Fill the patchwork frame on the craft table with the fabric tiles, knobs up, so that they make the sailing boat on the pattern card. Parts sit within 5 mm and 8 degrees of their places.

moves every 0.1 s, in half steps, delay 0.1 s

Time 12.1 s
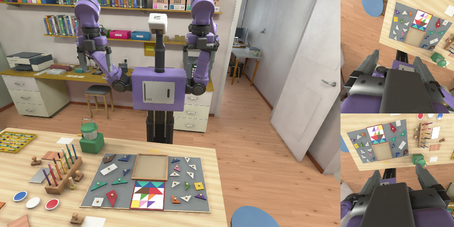C531 R426563434500600500400500502094e393548499 L531560430509599508401510489094e552541497

L522620466515466468500e510518458
L527634466512466462500e511522454
L529646467508468457500e513524448
L532656469504472453500e513528445
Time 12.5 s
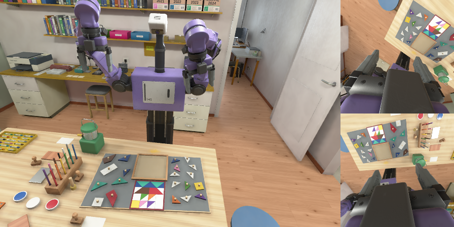C531 R426563434500600500400500502094e393548499 L535581424526595519409531471094e554544489

L533664471498478451500e513532442
L538678475492482451500e519540439
L544696477487488457500e525548434
L546712484483494464500e531556431
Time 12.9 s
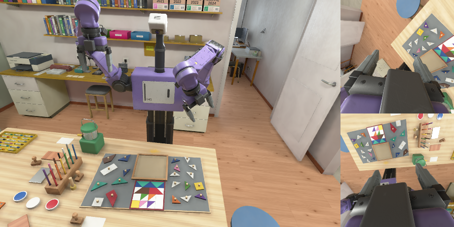C531 R426563434500600500400500502094e393548499 L540606420546586523424552461094e555548482

L543722493481502473500e535562432
L534724506479512482500e535568435
L521722521479522490500e537572439
L502716537482530503500e536574447
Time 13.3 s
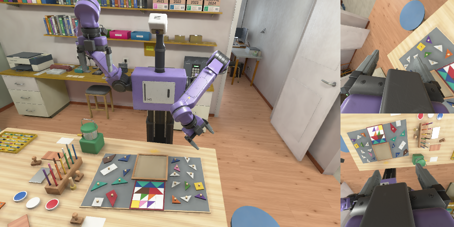C531 R427563433500600500400500502094e393548499 L548648420561578511432559457094e562561468

L484706552484534515500e535576451
L465692570488536526500e536576459
L448676587494536534500e534574464
L435656602500536543500e533572471
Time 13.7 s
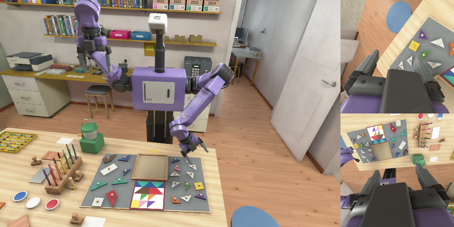C531 R426563434500600500400500502094e393549499 L543681430553585494419548467094e567574460

L424634614506532548500e530568475
L419610623509530550500e531564482
L418586627513526549500e529560485
L422564623513522546500
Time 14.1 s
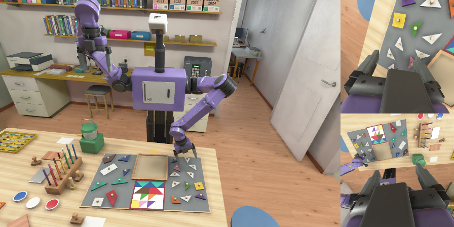C531 R426563434500600500400500502094e393548499 L531701449527596491405526485094e571585456

L430544614514518542500
L441528598514514536500
L453516578513510527500
L467508556510506519500
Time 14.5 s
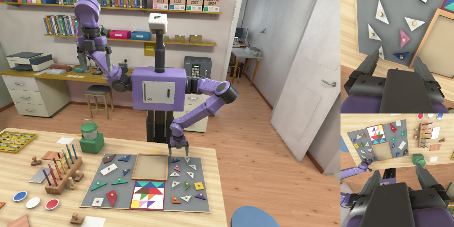C531 R427563434500600500400500502094e393548499 L520707467505600497400505495094e574592455

L481504534506504511500
L491502516503502505500
hold
hold
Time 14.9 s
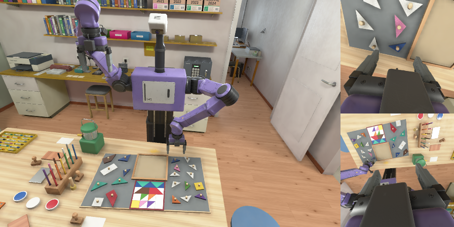C531 R426563434500600500400500502094e393548499 L517708471501600500400501497094e575594455

hold
R500508500500500500460 L501500498500500500460
R501520498500500500460 L501502498500500500460
R501542498500500500460 L500504500500500500460
R503566497500500500462 L500506500500500500469
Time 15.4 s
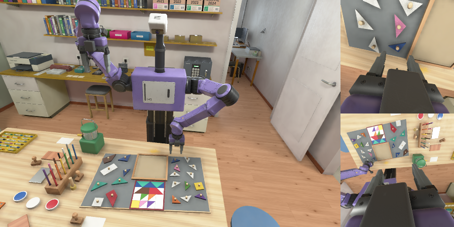C531 R427564434500600500400500502061e392549499 L517708471500600500400500497054e575594455

R504598495e438548483 L500508500
R505624494e432562478 L500510500
R507646492e430572474 L500510500
R507660492e434576475 L500512500
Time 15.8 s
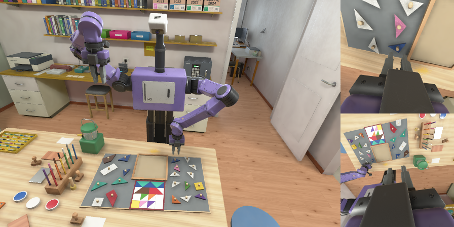C531 R427581433500600500400500502023e381559496 L517709471500600500400500497023e575596454

R509666492e443576474 L500512500
R508668494e450574475 L500514500
R509668492e460570476 L500514500
R508668494e467568474 L501514498
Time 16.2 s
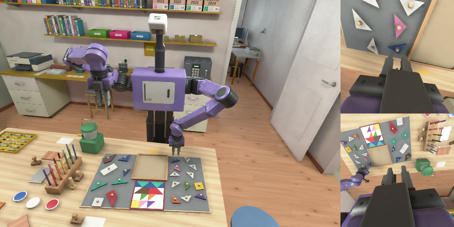C531 R429605431500600500400500502023e374568492 L517711471500600500400500497023e574597454

R508670494e476566473 L500514500
R508670494e480566472 L500514500
R509670492e487564470 L500514500
R509668492e492562467 L500512500
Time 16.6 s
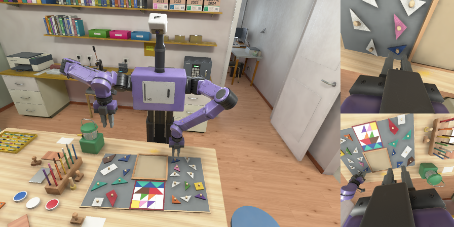C531 R430637430500600500400500502023e369582486 L517714471500600500400500497023e573599453

R509670492e500558463 L500512500
R507670492e504560461 L500512500
R507670492e514558457 L500514500
R507670492e518562455 L500514500500500503500
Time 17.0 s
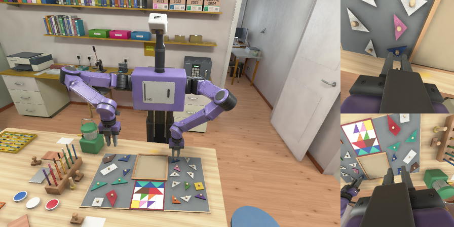C531 R432666429500600500400500502023e369592480 L517716471500600500400500497023e573601453

R508670491e522566453 L500514500
R508668491e529570451 L500512500
R507660492e531568455 L500512500
R507646492e537566458 L500510500
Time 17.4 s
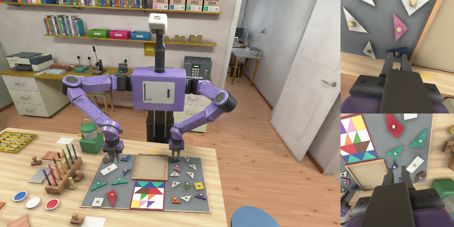C531 R433694428500600501400500502023e374603471 L517718471499600500400499497023e573603452

R504624493e532560467 L500510500e501506498
R502602494 L500508500e491504498
R502572494 L500504500e494500498
R501552496 L500504500
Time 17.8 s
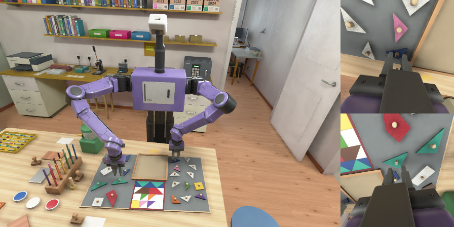C531 R434713427500600501400500502023e378610467 L517720471499600500400499497023e573604452

R500530497
R500516497
R500506500
hold
